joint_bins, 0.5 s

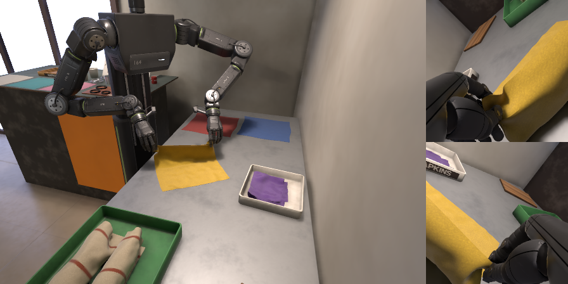R joints -25 30 -37 133 -35 -65 72, 320 -131 892, 25 11 -96, 94 -26 21, 0, tips 12 34 106, 17 44 106, 6 42 106, -11 39 103, -23 40 92. L joints 73 44 -124 115 -4 -40 91, 425 92 880, 12 -9 -99, -80 58 -14, 0, tips 18 -56 95, 18 -64 106, 4 -35 103, -11 -38 102, -23 -40 91. Torso joints 841. Base. Camera 1092 -549 1383, -63 61 -48, 69 73 3

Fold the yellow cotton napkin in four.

129 129 130 128 131 128 127 0 128 128 128 128 128 128 128 128 128 128 128 128 128 128 128 129 127 129 126 130 129 127 0 128 128 128 128 128 128 128 128 128 128 128 128 128 128 128 128 128 128 128
